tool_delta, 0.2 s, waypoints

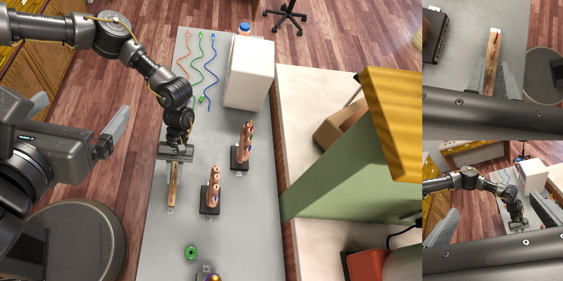R -148 319 232, 15 37 91, 99 -4 -15, 110. L -30 814 330, -4 73 -68, -100 0 5, 21. Camera 863, 10 85 51, 99 -11 0

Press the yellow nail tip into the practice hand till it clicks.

R500500500 L492500508500500500500
